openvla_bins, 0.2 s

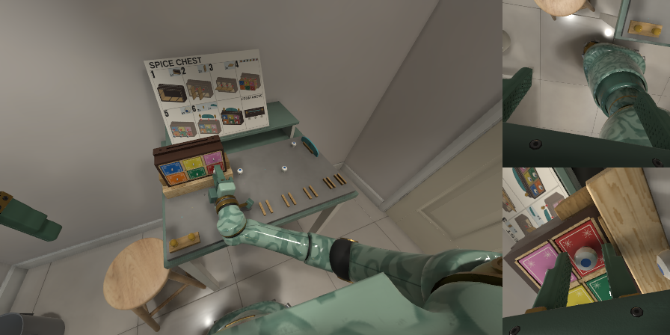R -121 19 588, -35 -69 63, -26 72 64, 34. L -327 96 211, 0 67 74, 96 -20 18, 110. Base. Head -16 48. Camera 1346, 0 -67 -74

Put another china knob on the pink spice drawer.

136 137 118 123 128 128 78 128 128 128 128 128 128 255 128 128 128 128 128
